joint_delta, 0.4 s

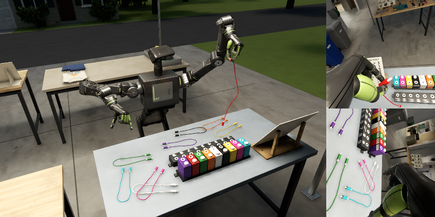R joints 2 104 15 111 112 -55 -46, 448 -376 242, 42 -24 -87, 50 87 0, 72, tips 15 -12 123, 15 106 124, 6 43 74, -10 40 66, -21 39 60. L joints 137 32 -68 49 76 -112 48, 489 290 562, 15 -32 -94, -90 -43 0, 0, tips 15 -37 124, 16 -58 125, 7 -45 63, -10 -42 56, -22 -42 51. Torso joints 358. Base. Camera 1513 -487 935, -83 28 -49, 35 94 -4

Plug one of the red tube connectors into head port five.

R500499500500500500499499t500500500i500500500m500500500r500500500l500500500 L500499500500500500500499t501486495i502513495m500500500r500500500l501500500 B492506529
